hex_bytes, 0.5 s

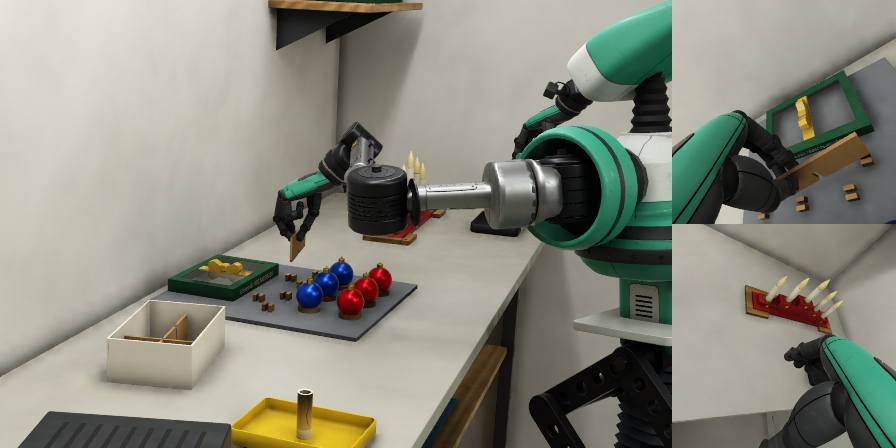R 448 372 2212, 0 100 0, -65 0 76, 96, tips 15 -12 123, 21 106 124, 4 106 125, -13 107 122, -28 104 102. L -58 482 1938, -8 100 2, 99 8 -13, 0, tips 15 -38 124, 23 -52 126, 6 -53 125, -10 -41 57, -21 -40 52. Base. Camera 609, 1 23 97, 100 -4 0

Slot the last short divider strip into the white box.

8008008008008008000008008008008008008008008008008008008008008008004126B88137EF7AE395FFF8008008008008008008008008008057EB7F8800800800800800800
